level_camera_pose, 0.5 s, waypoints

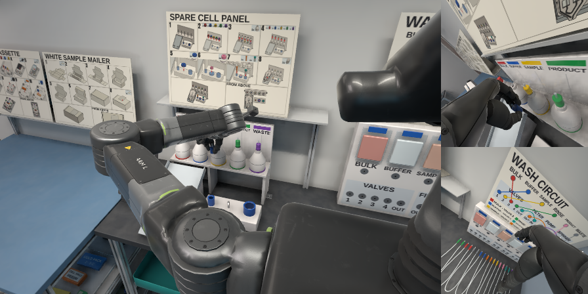R 546 222 509, 0 100 0, 32 1 95, 96, tips 15 -12 123, 21 106 124, 4 106 125, -13 107 122, -28 104 102. L -38 515 811, -4 98 20, 60 18 -78, 9, tips 15 -32 124, 23 -56 125, 6 -56 125, -10 -43 56, -22 -42 51. Base. Camera 1567, -1 53 85, 100 2 0
R637556377500600500532501595096t500500500i500500500m500500500r500500500l500500500 L490629453496598520560518422009t500500500i500500500m500500500r500500500l500500500 B500500500

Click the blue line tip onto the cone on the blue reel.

R636555377 L478622470495598518563517424000t501488497i499505499m500506498
